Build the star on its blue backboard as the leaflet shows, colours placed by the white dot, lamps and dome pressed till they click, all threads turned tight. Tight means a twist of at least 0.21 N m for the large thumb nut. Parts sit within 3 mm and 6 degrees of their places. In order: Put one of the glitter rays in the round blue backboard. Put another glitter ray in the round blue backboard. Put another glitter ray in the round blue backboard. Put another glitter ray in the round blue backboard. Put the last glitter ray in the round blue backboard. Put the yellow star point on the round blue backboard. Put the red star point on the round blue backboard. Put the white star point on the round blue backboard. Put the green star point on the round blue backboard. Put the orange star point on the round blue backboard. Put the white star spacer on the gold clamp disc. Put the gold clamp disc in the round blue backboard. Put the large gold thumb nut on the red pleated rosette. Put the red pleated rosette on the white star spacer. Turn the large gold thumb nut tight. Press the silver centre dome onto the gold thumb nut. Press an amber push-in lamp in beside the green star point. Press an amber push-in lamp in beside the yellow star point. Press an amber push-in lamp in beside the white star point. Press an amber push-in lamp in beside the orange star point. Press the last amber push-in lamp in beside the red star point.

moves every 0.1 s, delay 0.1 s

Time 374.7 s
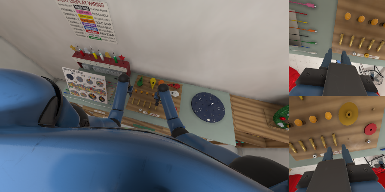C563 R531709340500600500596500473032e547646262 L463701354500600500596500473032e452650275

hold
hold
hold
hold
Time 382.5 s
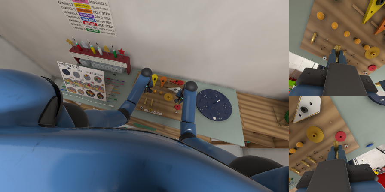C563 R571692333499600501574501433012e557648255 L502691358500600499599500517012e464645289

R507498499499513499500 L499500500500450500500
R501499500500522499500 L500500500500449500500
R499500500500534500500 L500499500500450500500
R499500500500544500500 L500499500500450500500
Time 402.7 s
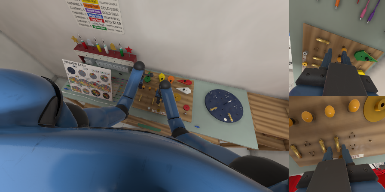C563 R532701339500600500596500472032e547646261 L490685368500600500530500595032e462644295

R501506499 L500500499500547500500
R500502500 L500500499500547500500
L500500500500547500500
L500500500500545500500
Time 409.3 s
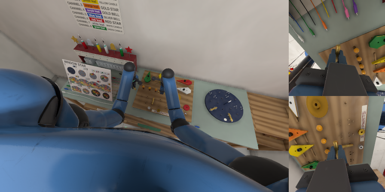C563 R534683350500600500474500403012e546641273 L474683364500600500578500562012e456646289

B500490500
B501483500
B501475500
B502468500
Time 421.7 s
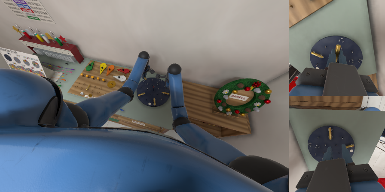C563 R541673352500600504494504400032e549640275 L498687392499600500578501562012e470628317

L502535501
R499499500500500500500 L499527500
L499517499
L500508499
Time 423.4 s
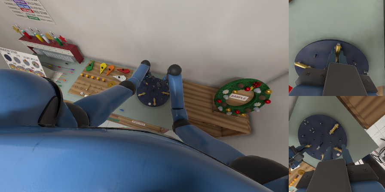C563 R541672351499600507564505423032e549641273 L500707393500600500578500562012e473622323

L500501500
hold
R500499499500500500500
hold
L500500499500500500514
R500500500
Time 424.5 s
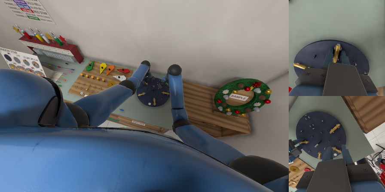C563 R541672351499600507571505430032e549641273 L500708393500600500578500562026e473622323

L500494500
L500485501500500500512
L499473500
L499462500
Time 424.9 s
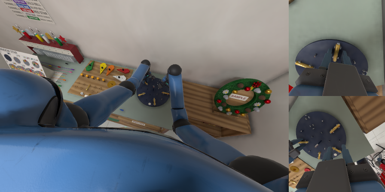C563 R541672351499600507571505430032e548641273 L500705393500600500578500562039e473623322

L496459499
R499500500 L490462499499502500500
R493500500500499500500 L475470498499505500500
R485500501500497500500 L460477498500507500500
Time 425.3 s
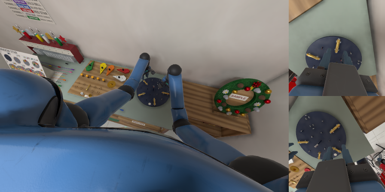C563 R540672352499600507571505430032e548641273 L498688393500600500579500561038e470627318

R473500502499494499500 L451486497500508500500
R461499503499492499500 L447491497499509500500
R452499504499491500500 L446493496499510501500
R448500504499490500500 L447493496500510501500
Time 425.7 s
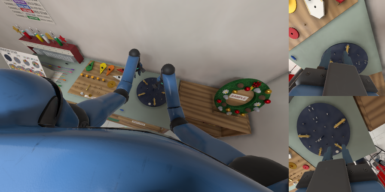C563 R529672353500600506576504436032e544640275 L478681392501600500586500551038e461632315

R448500504499490499500 L448493496500509500500
R448500504499490500500 L448492497500509500500
R447499504499489500500 L448492497500510501500
R447499504499489500500 L448493496499510501500
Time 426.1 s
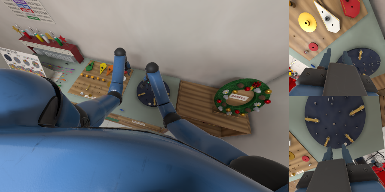C563 R506672354500600503585502448032e534635280 L455677391501600500593499538038e451635312

R447500504499489500500 L448493496499509500500
R448500504499490500500 L449493497500509500500
R452499504499491500500 L452493497500509501500
R458499504499491501500 L458493497500507501500
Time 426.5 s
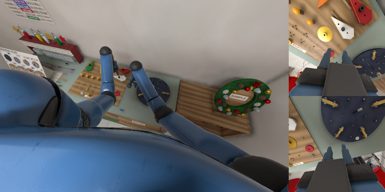C563 R480672356501600501593500464032e518622288 L429674389500600500598500522038e440634313

R470499503499493501500 L470495498500505500500
R482499501500496501500 L482497498500503500500
R492500500 L492498499500502501500
hold
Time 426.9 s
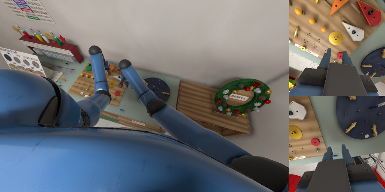C563 R469672357500600500596500473032e513616291 L418672388501600500599499515038e436633313

R501499500500500500500
hold
hold
hold
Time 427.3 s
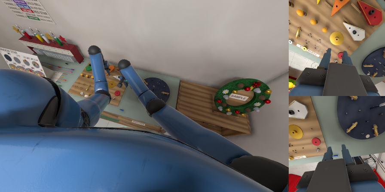C563 R468672358500600500596500473032e512616291 L417672389500600500599500514038e436633313

B500503500
B499508500
B499513500
L498501500 B499518500
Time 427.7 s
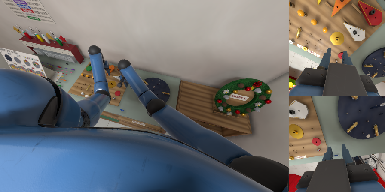C563 R467672358500600500596500473032e511616291 L417672389499600500599501515038e435633313

B499524500
B498529499
B498533499
B497537500
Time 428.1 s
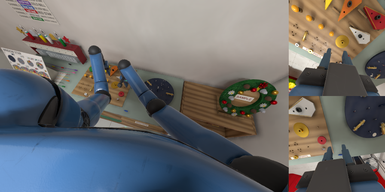C563 R468672358500600500596500473032e512616291 L417672389499600500599501515038e436633313

B497540500
B497543499
B497546499
B497549500
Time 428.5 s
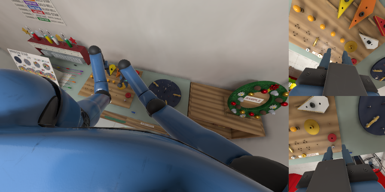C563 R468672358500600500596500473032e510616292 L417672389500600500599501515038e433633314

B497551500
B497552499
B496552499
B496552499
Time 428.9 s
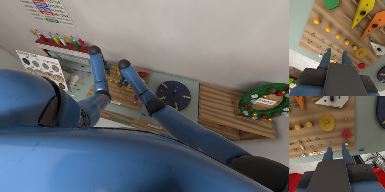C563 R468672358500600500596500473032e513616291 L417672388500600500599500515038e436633313

B497552499
B497550500
B497548500
B497546499
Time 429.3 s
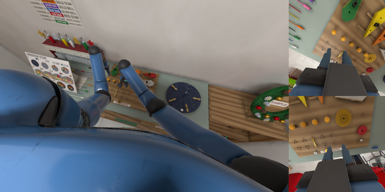C563 R468672358500600500596500473032e513616291 L417672389500600500599500515038e436633313

B497544499
B497540500
B498536500
B498532500
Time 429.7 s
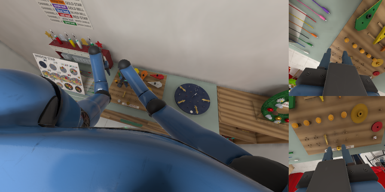C563 R468672358500600500596500473032e513616291 L417672388500600500599500515038e436633313

B498528499
B498523499
B499518500
B499512500
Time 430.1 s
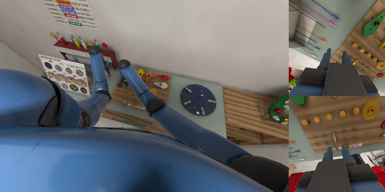C563 R468672357500600500596500473032e513616291 L418672388500600500599500515038e436633313

B500507500
hold
hold
hold
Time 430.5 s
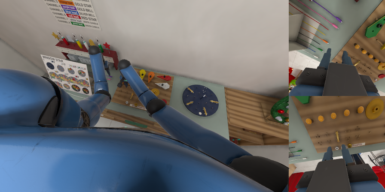C563 R468672358500600500596500473032e513616291 L417672388500600500599500515038e436633313

hold
hold
hold
R500501500 L500501500
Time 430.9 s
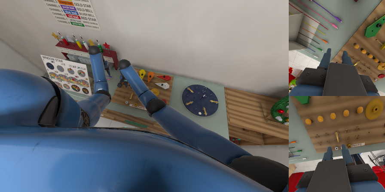C563 R468672358500600500596500473032e512616291 L417672389500600500599500515038e436633313

R501506500e500506500 L501506500e500506500
R501514500e500515500 L501514500e500515500
R500521500e500521500 L500521500e500521500
R499525500e500522500 L499525500e500522499
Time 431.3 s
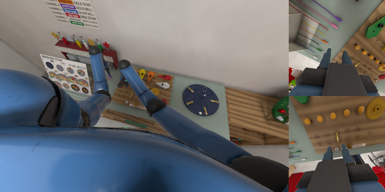C563 R468672358500600500596500473032e512616291 L417673389500600500599500515038e436633313

R499525500e500521500 L499525500e500521499
R500522500e500520500 L500522499e500521499
R500519500e500520500 L501519499e500520500
R501518499e500520500 L501518500e500520500
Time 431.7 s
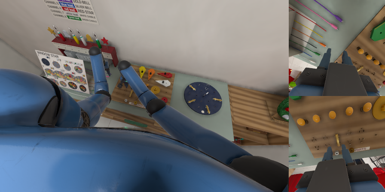C563 R468674357500600500596500473032e513616291 L417674388500600500599500515038e436634313

R500518499e500520500 L500518500e500519501
R500515500e500520500 L500514500e500519501
Re500513500 L500507500e500513501
R500501500
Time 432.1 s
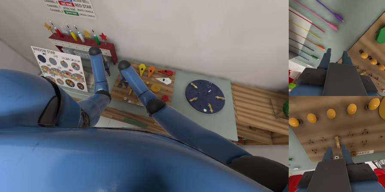C563 R468673357500600500596500473032e512616291 L417673388500600500599500515038e436633313

hold
hold
hold
R501504500 L501501497
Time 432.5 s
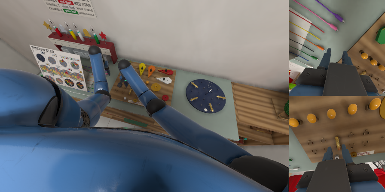C563 R468672358500600500596500473032e512616291 L417672389500600500599500515038e436633313

R501508500 L503501495
R501513499
R502517499 L501500498
R502515499
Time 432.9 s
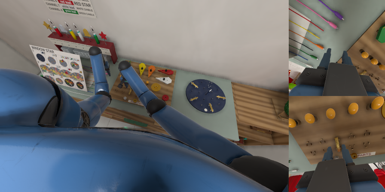C563 R468677357500600500596500473032e513616291 L418673387500600500599500515038e436634312

R501509499
R500504500
hold
L500499500
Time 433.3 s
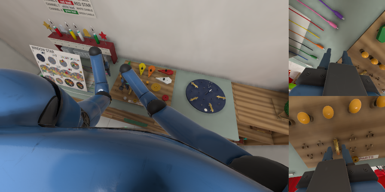C563 R469680357500600500596500473032e513617291 L418673387500600500599500515038e436634312

hold
R500500499
hold
hold
hold
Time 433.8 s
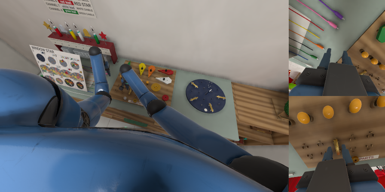C563 R469680357500600500596500473032e513617291 L418673387500600500599500515038e436634312

R499502498
R499506496
R499511496
R499514498
R499512499
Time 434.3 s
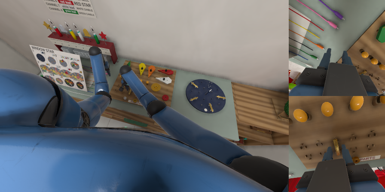C563 R468683356500600500596500473032e513617290 L418673387500600500599500515038e436634312

R500509499
hold
R500501500
R500500500500500500468
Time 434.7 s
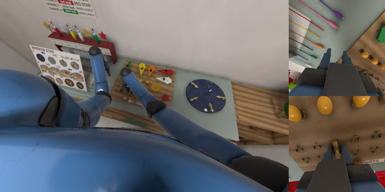C563 R468687356500600500596500473032e513617290 L418673387500600500599500515038e436634312

hold
R500499500
hold
hold
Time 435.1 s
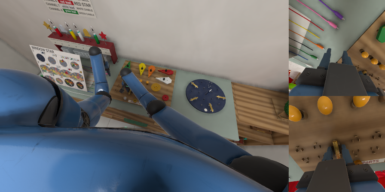C563 R468687356500600500596500473028e513617290 L418673387500600500599500515038e436634312

hold
hold
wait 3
R500494500
R500487500
